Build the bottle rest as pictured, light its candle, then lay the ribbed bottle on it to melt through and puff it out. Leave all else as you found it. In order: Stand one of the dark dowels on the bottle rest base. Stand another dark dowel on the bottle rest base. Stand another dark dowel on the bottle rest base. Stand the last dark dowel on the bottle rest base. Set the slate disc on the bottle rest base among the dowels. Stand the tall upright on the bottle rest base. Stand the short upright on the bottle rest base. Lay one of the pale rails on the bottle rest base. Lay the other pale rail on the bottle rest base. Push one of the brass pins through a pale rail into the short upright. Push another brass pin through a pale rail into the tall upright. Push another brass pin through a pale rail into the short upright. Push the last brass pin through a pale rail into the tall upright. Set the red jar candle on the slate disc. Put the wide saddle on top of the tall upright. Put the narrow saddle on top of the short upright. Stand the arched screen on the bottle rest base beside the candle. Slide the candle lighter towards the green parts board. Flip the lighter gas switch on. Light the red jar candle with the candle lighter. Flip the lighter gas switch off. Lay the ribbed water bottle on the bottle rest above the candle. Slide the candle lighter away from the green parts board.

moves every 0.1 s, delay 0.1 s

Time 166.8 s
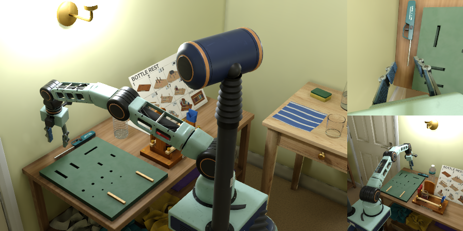C532 R378772635489597523596516477059e459691573

R508486511503483497500
R508487512503483497500
R510488513504483497500
R510490513504483496500
R510494514504484496500
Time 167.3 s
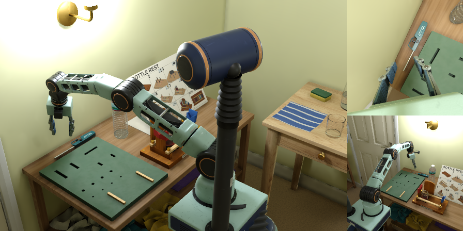C532 R383765642487596526599510511059e463684575

R511497516504484497500
R511499516503483497500
R511501516503483497500
R510507514504483497500
R509511512504483497500
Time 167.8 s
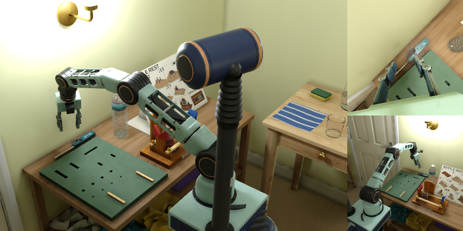C532 R389765651484595528590502543059e468680579

R507513510504484497500
R506515509504483496500
R504517506504483496500
R503518505504484497500
R501516502503486498500
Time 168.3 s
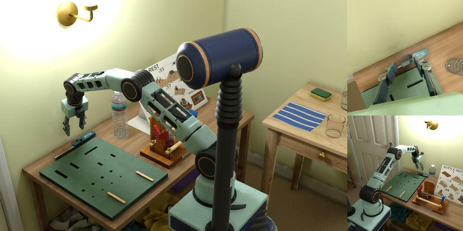C532 R392774655481594530572493569059e471681583

R501512501502490498500
R501506501501495499500
R500502500
hold
hold
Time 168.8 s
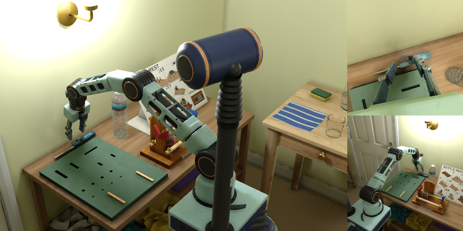C532 R392777655480593530565490575059e471681584

R500505499
R500510499
R500516500500500501500
R499518500
R500514500
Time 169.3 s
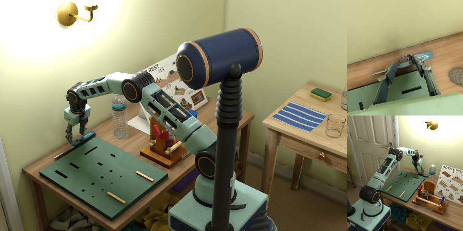C532 R392783655479593530565491575059e470684585

R499509499
R498504498
R497501496
R498499497
hold
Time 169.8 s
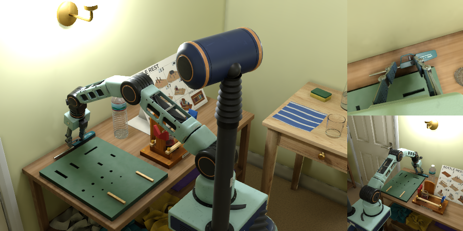C532 R391786654479593530565491575059e469685584

hold
R500500500500500500474
hold
hold
hold
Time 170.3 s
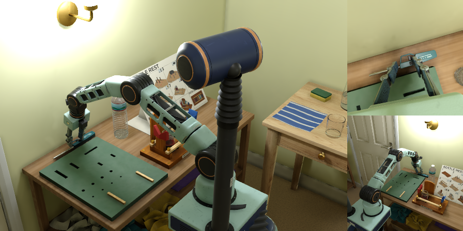C532 R391786654479593530565491575039e469685584

hold
hold
R500500500500500500493
hold
R500496501500500500522
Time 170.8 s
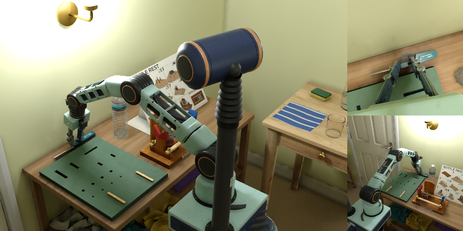C532 R391786654479593530565491575037e469685584

R500490501
R503489507499499501540
R507495516498499502540
R511501526497498503540
R513503531495498503534
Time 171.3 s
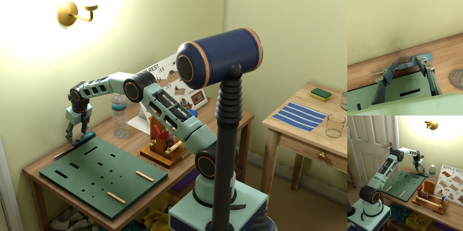C532 R393782660476593527564494577084e473685589

R512503528496498503500
R507503519497498503500
R503501510
hold
hold
